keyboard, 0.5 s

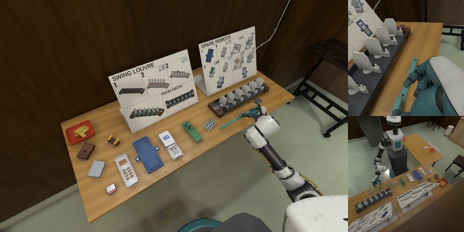R 396 708 572, -37 73 57, 85 1 53, 26, tips 15 18 124, 15 75 126, 6 43 74, -10 40 66, -22 40 59. Base. Camera 768, 1 79 61, 100 -1 0

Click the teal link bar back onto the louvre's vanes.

> a6 f30 w11
